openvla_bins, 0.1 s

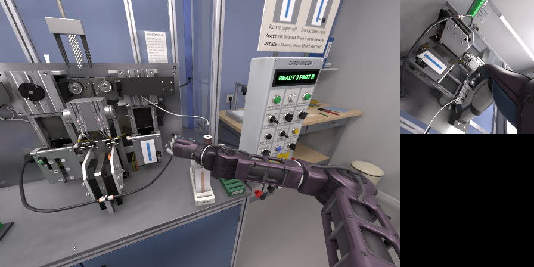R -74 27 504, -28 -42 86, -96 12 -25, 39, tips 12 4 96, 13 74 97, 5 36 62, -9 34 55, -18 33 49. Base. Head -20 26. Camera 497, 0 -90 -44

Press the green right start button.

145 124 122 128 132 130 124 128 128 128 128 128 128 128 128 128 128 128 128 128 128 128 128 128 128 128 128
